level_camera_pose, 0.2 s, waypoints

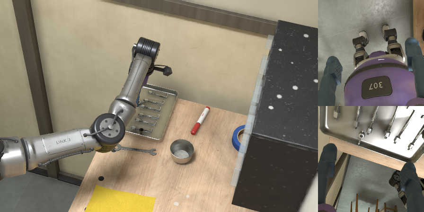R -11 1356 1240, -12 99 7, -21 5 -98, 100. L -513 1201 1161, 0 100 0, 96 0 -28, 100. Camera 2342, 3 76 65, 100 -4 0
R497839560488599507479505402100 L372800540500600500596500472100

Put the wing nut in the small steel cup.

R497839564496600503475502403100
